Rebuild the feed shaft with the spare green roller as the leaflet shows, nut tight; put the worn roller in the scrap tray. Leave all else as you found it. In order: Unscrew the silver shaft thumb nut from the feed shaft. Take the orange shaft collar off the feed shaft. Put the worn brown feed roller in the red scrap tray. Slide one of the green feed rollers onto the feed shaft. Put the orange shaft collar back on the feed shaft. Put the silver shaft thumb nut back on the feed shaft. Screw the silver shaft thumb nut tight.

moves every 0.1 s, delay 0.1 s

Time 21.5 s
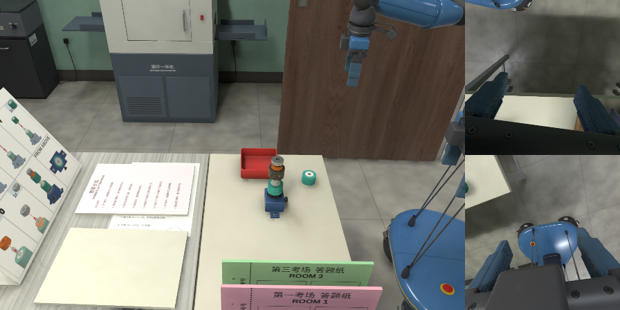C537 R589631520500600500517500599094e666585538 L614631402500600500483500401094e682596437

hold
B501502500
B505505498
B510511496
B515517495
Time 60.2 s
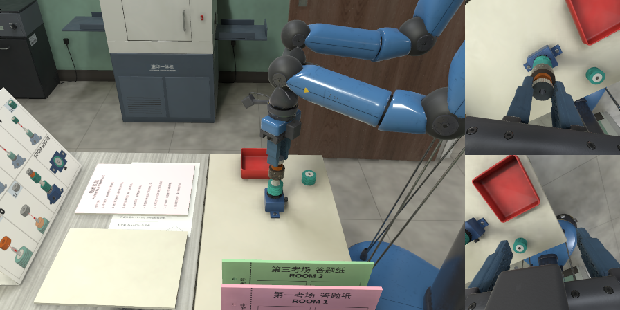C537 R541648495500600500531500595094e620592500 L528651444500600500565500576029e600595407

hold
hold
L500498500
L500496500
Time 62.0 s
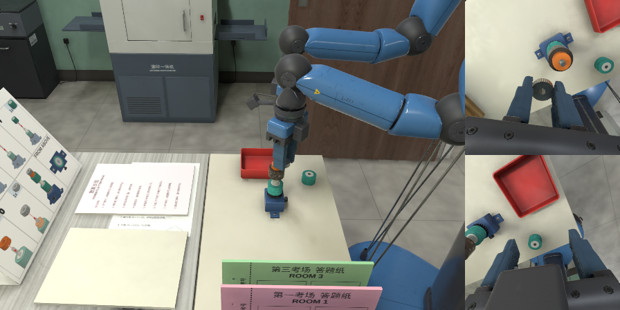C537 R537648481500600500530500595066e616590496 L531646431500600500565500576029e606596403

R487498449 L512501451
R488498450 L512501452
R489498452 L511501455
R491500458 L509501461
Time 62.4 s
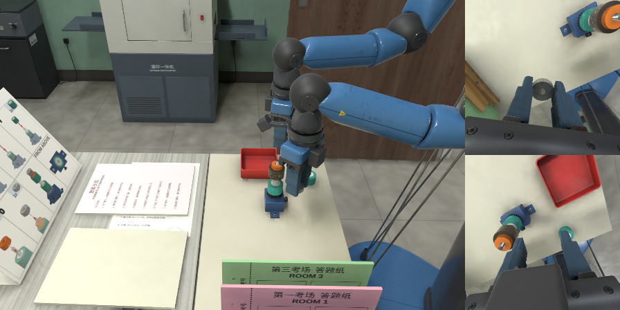C537 R532647458500600501531499595050e606585486 L536646410500600501565500576029e615597399

R493502470 L507503471
R495504482 L504505482
R498503492 L502503492
R500501498
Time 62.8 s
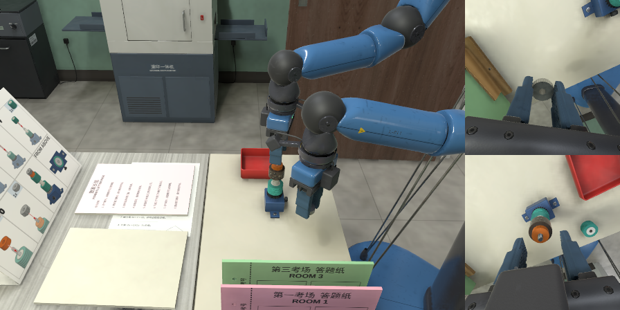C537 R528648444500600501531499595050e600579478 L539648396500600500565500576029e619597399

hold
L500500501
hold
R500500500
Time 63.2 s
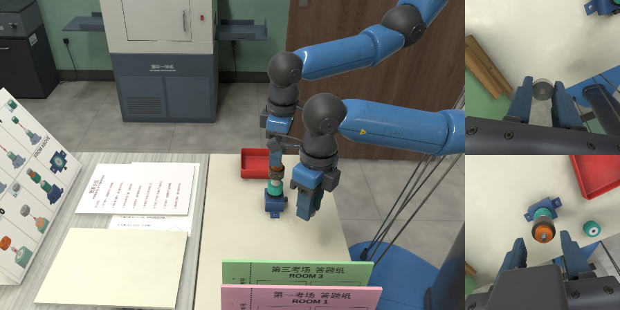C537 R528648443500600500531500595050e599578478 L540648396500600500565500576029e619597399

R500504501
R501511502
R501514502
R501514501
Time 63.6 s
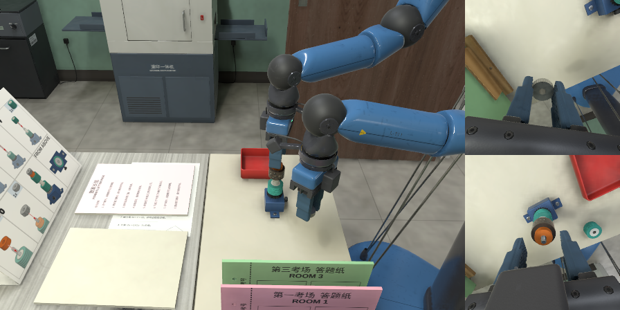C537 R529652444500600500531500595050e599578478 L540648396500600500565500576029e619597399

R501510500
hold
hold
R500500500500499500460
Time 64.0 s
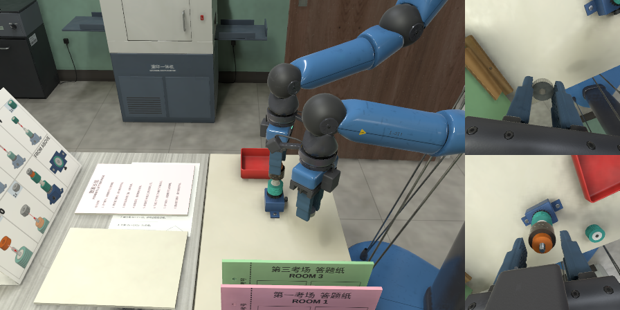C537 R529655444500600500531500595050e599578478 L540648396500600500565500576029e619597399

R500500500500499500460
R500500500500500500460
R500500500500500500460
hold
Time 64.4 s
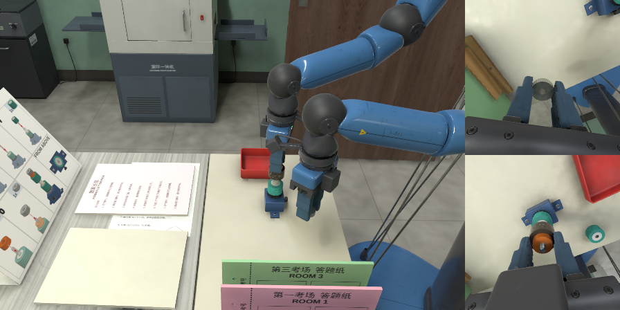C537 R529655444500600500530500595027e598578478 L540648396500600500565500576029e619597399

hold
hold
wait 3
R500494500
R500488500
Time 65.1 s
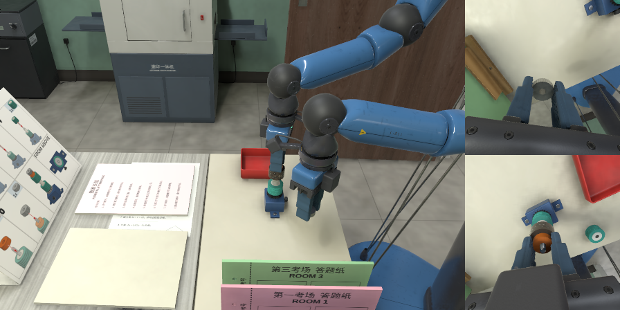C537 R529655444500600500530500595026e598578478 L540648396500600500565500576029e619597399

R500485500
R502484500
R510486501
R520492501
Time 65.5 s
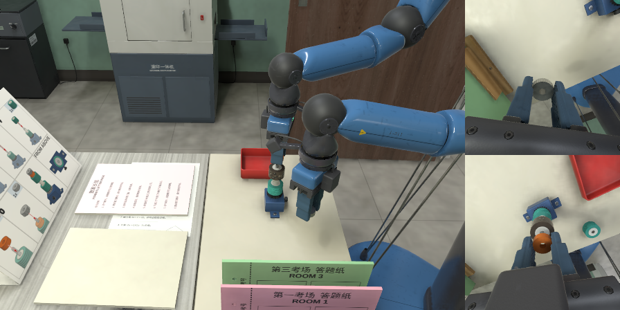C537 R530648444500600500530500595026e602580479 L539648396500600500565500576029e619597399

R530503501
R536515501
R533530501
R525542501
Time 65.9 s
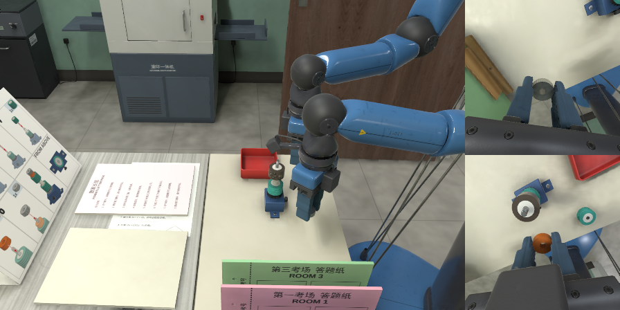C537 R544654444500600500530500595026e613587482 L540648396500600500565500576029e619597399

R519547500
R517547500
R515544501
R513539501
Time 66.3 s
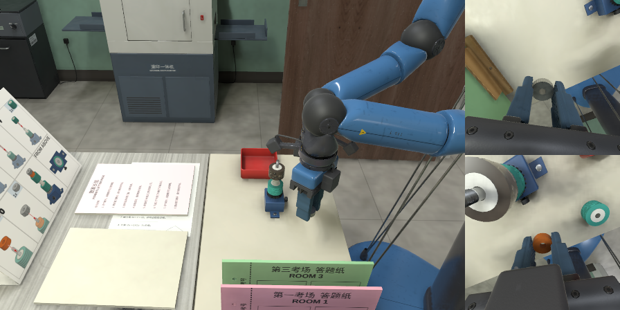C537 R551672444501600501530499595026e616588483 L539648396500600500565500576029e619597399

R508531500
R503524500
R501517500
R500511500
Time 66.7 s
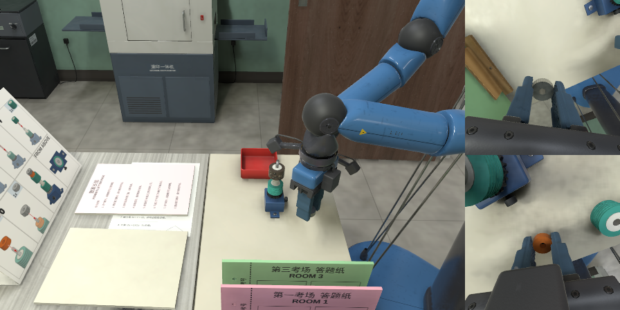C537 R554685444500600500530500595026e613587480 L540648396500600500565500576029e619597399

R500505500
R500501500
hold
hold
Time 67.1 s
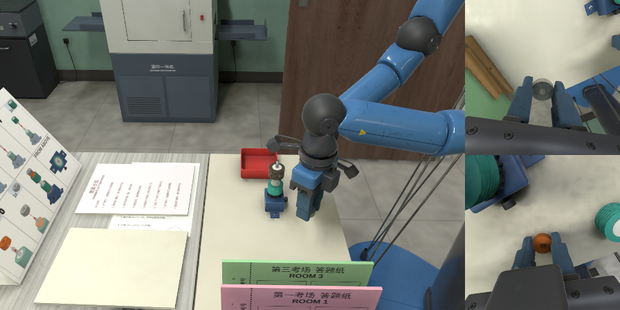C537 R554688444500600500530500595026e611586479 L540648396500600500565500576029e619597399

hold
R500500500500500500515
hold
hold
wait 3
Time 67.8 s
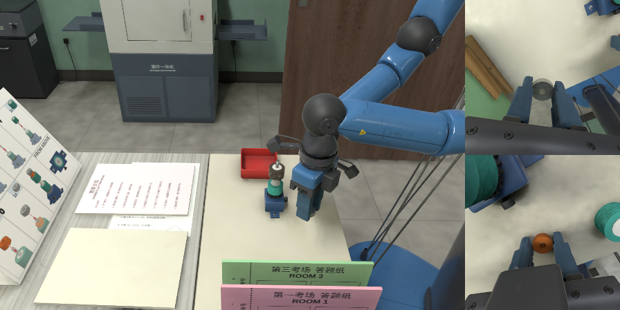C537 R554688444500600500530500595041e611586479 L540648396500600500565500576029e619597399

hold
hold
R500489500
R499476500500500500519
R495464500500496502500
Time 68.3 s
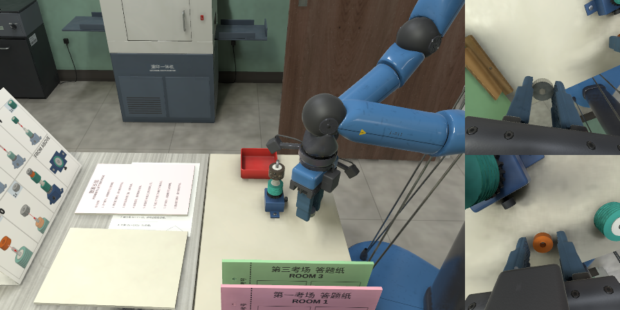C537 R554686444500600500530500595041e613586480 L540648396500600500565500576029e619597399

R490457500501492503500
R485454500501488504500
R480453500501484505500
R478453499501483506500
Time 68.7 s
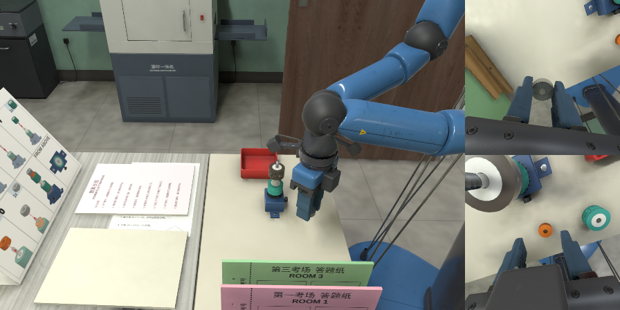C537 R549665444495600500516501599060e619590484 L540648396500600500565500576029e619597399

R478456499501483506500
R478464499501482506500
R478474499500482506500
R478486498499483506500
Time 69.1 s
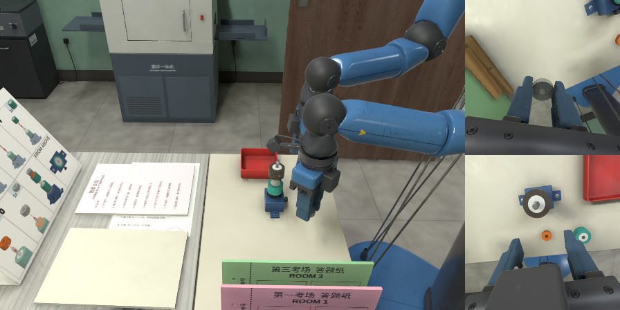C537 R539648444486599499489500599060e617589484 L540648396500600500565500576029e619597399

R478495498499483506500
R480499498499484505500
R482499499498486505500
R487502499498490504500
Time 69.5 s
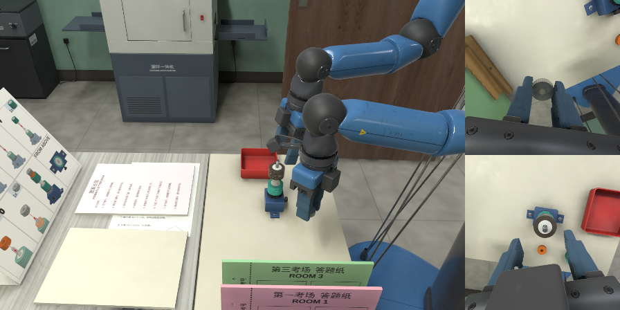C537 R530646443479597492465500594060e613588484 L540648396500600500565500576029e619597399

R492505499499494502500
R497503500500497501500
hold
R500500500
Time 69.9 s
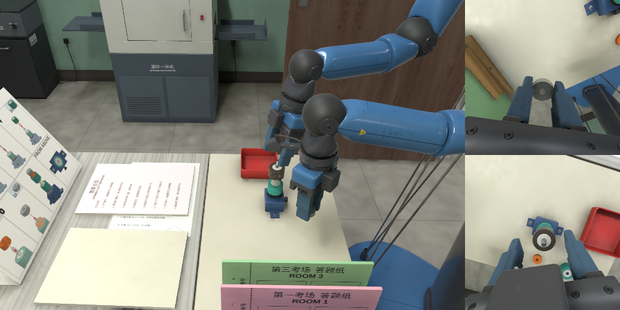C537 R527647443477597489457500590060e612587484 L540648396500600500565500576029e619597399

hold
R500501500
R500509500
R501518500
R501522499
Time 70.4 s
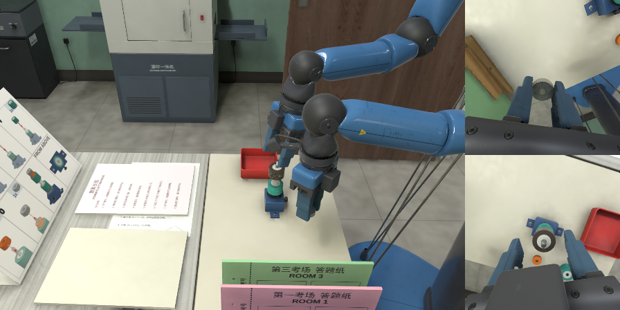C537 R527650443477597489457500590060e612587484 L540648396500600500565500576029e619597399

R501522499
R500519500
R500514501
R500508501
